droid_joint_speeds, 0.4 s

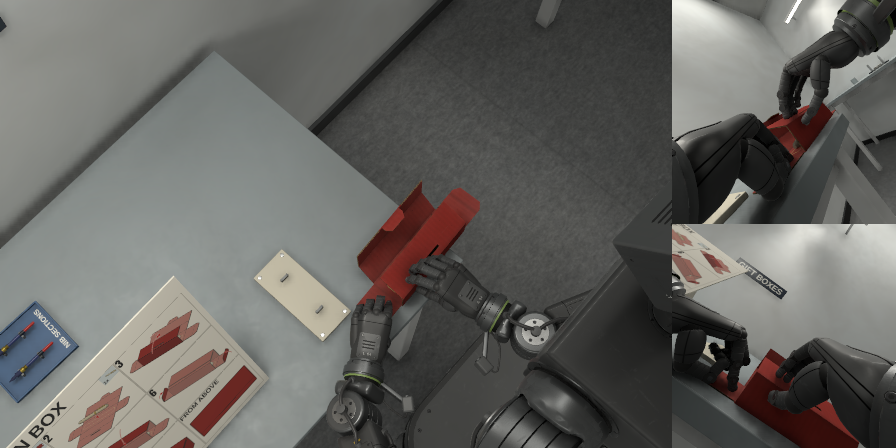R joints -13 13 -62 102 -95 -54 99, 332 51 48, 74 18 -65, 66 3 75, 19, tips 13 24 105, 18 55 106, 3 57 106, -11 55 102, -23 57 92. L joints -15 38 -27 98 -41 34 65, 348 105 7, 31 -65 -70, -42 56 -71, 0, tips 18 -37 67, 14 -43 105, 5 -37 62, -9 -34 56, -19 -33 50. Torso joints 784. Base. Camera 162 405 1467, 23 -23 -95, -74 -68 -1

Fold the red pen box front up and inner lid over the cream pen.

[0.18, 0.00, -0.20, -0.44, -0.58, -0.37, 0.58, 0.78, 0.000, 0.000, 0.000, 0.000, 0.000, 0.000, 0.003, -0.006, 0.001, 0.000, 0.000, 0.000, 0.000, 0.000, 0.000, 0.00, 0.00, 0.00, 0.00, 0.00, 0.00, 0.00, 1.00, 0.004, 0.000, 0.000, 0.000, 0.000, 0.000, 0.000, 0.000, 0.000, 0.000, 0.000, 0.000, 0.000, 0.000, 0.000, 0.000, 0.000, 0.000, 0.000]
